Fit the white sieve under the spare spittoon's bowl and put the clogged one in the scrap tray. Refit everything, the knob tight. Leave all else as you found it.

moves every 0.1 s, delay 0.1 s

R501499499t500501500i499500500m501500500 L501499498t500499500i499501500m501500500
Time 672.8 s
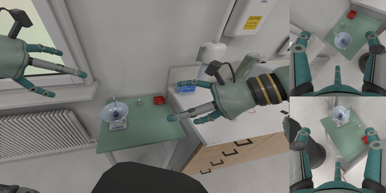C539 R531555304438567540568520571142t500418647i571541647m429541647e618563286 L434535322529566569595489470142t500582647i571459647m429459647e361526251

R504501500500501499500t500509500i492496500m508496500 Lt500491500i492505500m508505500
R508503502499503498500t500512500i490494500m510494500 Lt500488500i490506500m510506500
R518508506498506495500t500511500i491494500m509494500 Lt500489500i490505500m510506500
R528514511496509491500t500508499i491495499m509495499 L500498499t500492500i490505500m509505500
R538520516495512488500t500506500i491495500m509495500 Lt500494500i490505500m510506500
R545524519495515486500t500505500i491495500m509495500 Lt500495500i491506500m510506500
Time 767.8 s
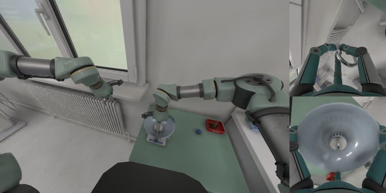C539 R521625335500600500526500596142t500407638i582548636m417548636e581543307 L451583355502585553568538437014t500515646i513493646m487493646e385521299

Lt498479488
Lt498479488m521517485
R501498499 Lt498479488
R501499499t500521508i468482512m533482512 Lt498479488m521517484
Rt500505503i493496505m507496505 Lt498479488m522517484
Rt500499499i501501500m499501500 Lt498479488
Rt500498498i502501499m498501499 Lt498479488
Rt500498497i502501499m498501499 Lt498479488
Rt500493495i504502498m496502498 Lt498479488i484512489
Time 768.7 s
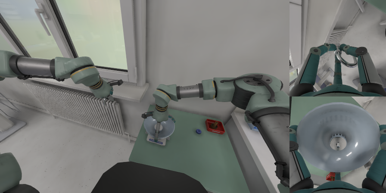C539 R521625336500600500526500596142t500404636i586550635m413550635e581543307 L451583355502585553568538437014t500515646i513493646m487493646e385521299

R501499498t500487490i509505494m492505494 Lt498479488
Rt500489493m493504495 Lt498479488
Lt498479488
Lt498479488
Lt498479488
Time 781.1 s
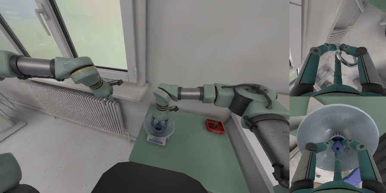C539 R521625336500600499464500407024t500481646i517510646m481511646e584552307 L451583355502585553568538437014t500515647i513493646m487493646e385521299

R499500498500567500500 Lt498479488
R499500499500566500500 Lt498479488
R499500499500566500500 Lt498478488
R499500499500566500500 Lt498478488
R499500499501563500500 Lt498478488
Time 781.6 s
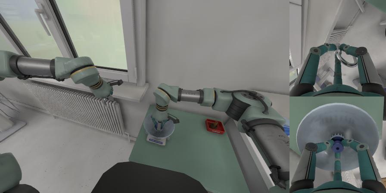C539 R521625336500600499402500479024t500480646i517510646m481510646e585558307 L451583355502585553568538437014t500515647i513493646m487493646e385521299

R500500499501544500500 Lt498479488
R500500499500523500500 Lt498479488
Lt498478488
Lt498478488
Lt498478488
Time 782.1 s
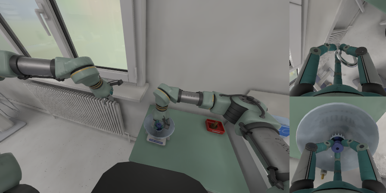C539 R521625336500600500407500536024t500480646i517510646m481510646e585563307 L451583355502585553568538437014t500515647i513493646m487493646e385521299

Rt499510496i486495494m515492493 Lt498478488
Rt500503499i495498498m505497498 Lt498478488
Rt500499500i501500500m499500500 Lt498478488m521517484
Rt500498500i502501500m498501500 Lt498479488
Rt500497500i502502500m498502500 Lt498479488
Rt500497500i503502500m497502500 Lt498478488
Rm498501500 Lt498478488m522517484
R501498499t500498500i503502500 Lt498478488
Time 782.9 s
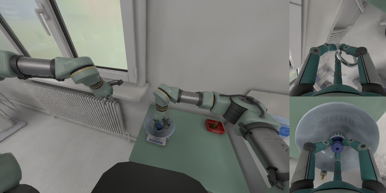C539 R521625336500600499407500537032t500476646i520511646m478512646e585563307 L451583355502585553568538437014t500515647i513493646m487493646e385521299

R501498499501497500500m500501500 Lt498478488m521517484
R501498499501479500500t500498500i502501500 Lt498478488
R501498499500458500500 Lt498478488
R501498499500443500500 Lt498478488
R501499499500437500500 Lt498478488
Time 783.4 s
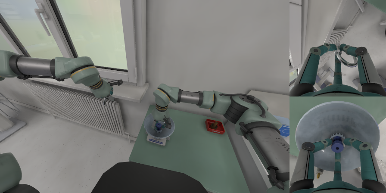C539 R521625336500600500401500516037t500473646i523513646m477513646e585561307 L451583355502585553568538437014t500515647i513493646m487493646e385521299

R501499499500436501500 Lt498478488
R501499498500436501500 Lt498478488
R501498498500436500500 Lt498478488
R501498498500436500500 Lt498478488
R500498499500435500500 Lt498478488
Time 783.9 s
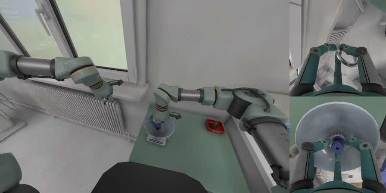C539 R521625336500600500430499429037t500473646i523513646m477513646e584554307 L451583355502585553568538437014t500515647i513493646m487493646e385521299

R500498499500435500500 Lt498478488
R501499499500435500500 Lt498478488
R501499499500436500500 Lt498478488
R501499499500436501500 Lt498478488
R501498499500436501500 Lt498478488
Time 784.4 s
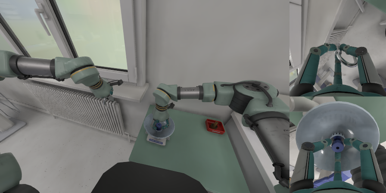C539 R521625336500600499519499402037t500473646i523513646m477513646e583548307 L451583355502585553568538437014t500515647i513493646m487493646e385521299

R501498499500436501500 Lt498478488
R501499498500436500500 Lt498478488
R501499499501436500500 Lt498478488
R501499499501435500500 Lt498478488
R501498499500435501500 Lt498478488
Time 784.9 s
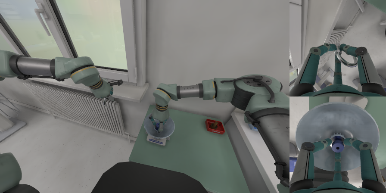C539 R521625336500600499591499460037t500473646i523513646m477513646e581544307 L451583355502585553568538437014t500515647i513493646m487493646e385521299

R501498498500435500500 Lt498478488
R501498498500436500500 Lt498478488
R501499498500436500500 Lt498478488
R500498499500436500500 Lt498478488
R501499499500436500500 Lt498478488
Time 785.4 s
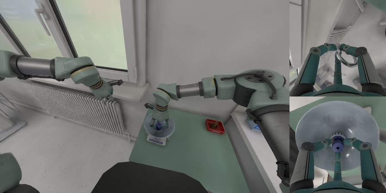C539 R521625336500600500585500553037t500473646i523513646m477513646e580540307 L451583355502585553568538437014t500515647i513493646m487493646e385521299

R501499499500436500500 Lt498478488
R501499499500435501500t500503500i497498500m503498500 Lt498478488
R501498499500435501500t500504500i496498500m504498500 Lt498478488
R501498499500439500500t500504500i496498500 Lt498478488
R501498499500457500500t500504500i496498500m504498500 Lt498478488
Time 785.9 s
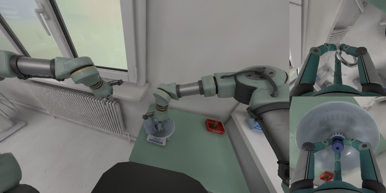C539 R521625336500600500504500600033t500476646i521512646m479512646e579537307 L451583355502585553568538437014t500515647i513493646m487493646e385521299

Rt500504500i496498500m504498500 Lt498478488
R501499498500493500500t500499500i501500500m504498500 Lt498478488
R501499498500502500500t500503499i496496498m504498498 Lt498478488
R501499498500522500500t500509496i489492494m511494494 Lt498478488
R501499498500544500500t500511495i486491493m513493493 Lt498478488
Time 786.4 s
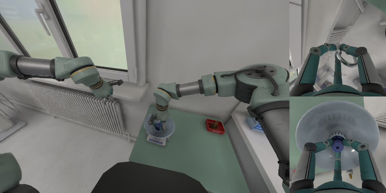C539 R521624336500600500468500595028t500477647i519512647m482510647e579536307 L451583355502585553568538437014t500515647i513493646m487493646e385521299

R501499498500560500500t500510496m512492494 Lt498478488
R500499498500565500500 Lt498478488
R500498498500566500500 Lt498478488
R500498499500567500500t500510496i486492493m512491493 Lt498478488
R500498499500567500500t500511495i484490492m513489492 Lt498478488
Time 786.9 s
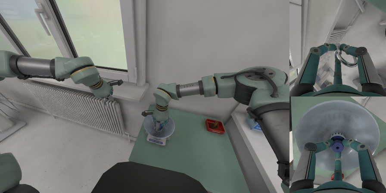C539 R521625336500600500545500589025t500479646i518511646m483511646e579538307 L451583355502585553568538437014t500515647i513493646m487493646e385521299

R500498499500567500500t500512495i483490491m514489492e504512501 Lt498478488
R500498499500567500500t500513494m515489491 Lt498478488
R500498499500567500500t500514494i483489490m517488490 Lt498478488
R500498499500567500500 Lt498478488
R500498499500567499500 Lt498478488
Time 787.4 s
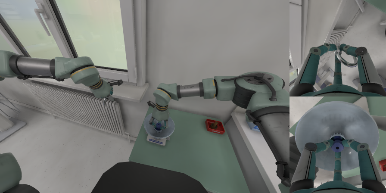C539 R521625336500600499600500509025t500479646i517511646m483511646e581542307 L451583355502585553568538437014t500515647i513493646m487493646e385521299

R500498499500567499500 Lt498478488
R500498499500567500500 Lt498478488
R501498499501567500500 Lt498478488
R501498499501567500500 Lt498478488
R501498499500567500500 Lt498478487
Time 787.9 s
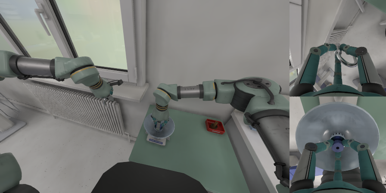C539 R521625336500600499561500421025t500480646i517511646m483511646e582546307 L451583355502585553568538437014t500515647i513493646m487493646e385521299

R501498499500567500500 Lt498478487
R501498499500567500500 Lt498478488
R501498499500567500500 Lt498478488
R501498499500566500500 Lt498478488
R501498499500567500500m516487490 Lt498478487
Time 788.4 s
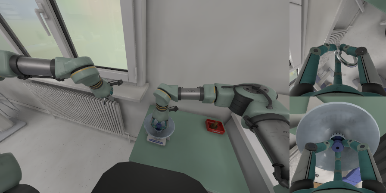C539 R521625336500600500466500406025t500480646i517511646m483511646e584552307 L451583355502585553568538437014t500515647i513493646m487493646e385521299

R501498499500567500500 Lt498478487
R501498499500567500500 Lt498478488
R501498499500567500500 Lt498478488m521516484
R501498499500567500500 Lt498478488
R501498499500567500500 Lt498478488
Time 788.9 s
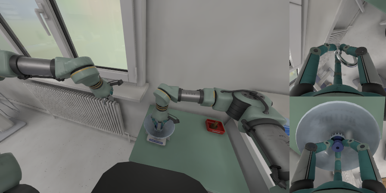C539 R521625336500600500402500478025t500480646i517511646m483511646e585558307 L451583355502585553568538437014t500515647i513493646m487493646e385521299

R501498499500563500500 Lt498478488
R501498499500544500500 Lt498478488
R501498498500523500500 Lt498478488
Lt498478488
Lt498478488
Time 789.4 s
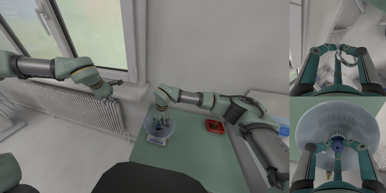C539 R521625336500600500415500553025t500479646i517511646m483510646e585564307 L451583355502585553568538437014t500515647i513493646m487493646e385521299

Lt498478488
Rm515486490 Lt498478488
Lt498478488
Rt500507497i491494496m508493496 Lt498478488
Rt500501500i500499500m501500500 Lt498478488
Rt500499500i501501500m499501500 Lt498478488
Rt500497500i502501500m498501500 Lt498478488
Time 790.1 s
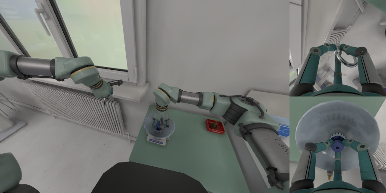C539 R521625336500600500416500554027t500478647i518511647m482511647e585564307 L451583355502585553568538437014t500515647i513493646m487493646e385521299

Rt500496499i503501499m497501499 Lt498478488
Rt500497500 Lt498478488
Ri502501500m498501500 Lt498478488
Ri502501500m498501500 Lt498478488
R501498499500488500500t500499500 Lt498478488
R501498499500467500500m498501500 Lt498478488
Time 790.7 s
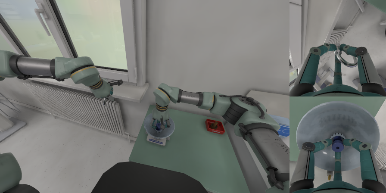C539 R521625336500600500416500554035t500474646i522513646m479513646e585564307 L451583355502585553568538437014t500515647i513493646m487493646e385521299

R501499499500447501500 Lt498478488
R501499499500437501500i501500501m499500501 Lt498478488
R501499499500434500500 Lt498478488
R501498499500434500500 Lt498478488
R500499499500434500500 Lt498478488
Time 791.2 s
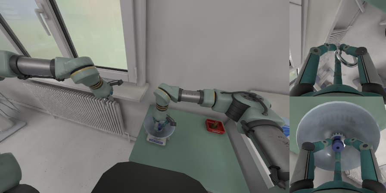C539 R521625336500600500401499486038t500474646i523514647m477514647e585558307 L451583355502585553568538437014t500515647i513493646m487493646e385521299

R501499499500434500500 Lt498478488
R501499499501433500500 Lt498478488
R501499498500433501500 Lt498478488
R500498498500433501500 Lt498478488
R501499498500434500500 Lt498478488
